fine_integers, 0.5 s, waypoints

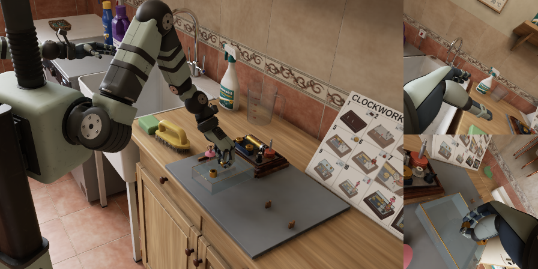R 372 -391 89, 0 -3 -100, -16 -99 3, 11, tips 12 26 105, 20 49 106, 5 51 105, -9 35 49. L 535 202 270, 19 -97 -15, -98 -19 1, 81, tips 13 10 103, 18 -89 104, 3 -89 105, -11 -90 102. Base. Camera -514 -808 761, 75 42 -51, 50 -86 3
37248,-39069,8857,30992,-2428,35,1131,1219,2577,10465,2032,4874,10581,492,5063,10525,-873,3499,4870,53496,20181,27028,14700,-12063,12609,8060,1260,1028,10332,1776,-8898,10427,334,-8948,10526,-1057,-9013,10209,0,0,0

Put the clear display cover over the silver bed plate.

38588,-39225,17104,30800,4203,271,0,1268,3316,10289,1968,4531,10365,485,4681,10365,-871,3454,4891,53365,20222,27080,14688,-12070,12626,8060,1259,1026,10332,1776,-8897,10428,334,-8946,10526,-1057,-9014,10208,-5,-2,-2
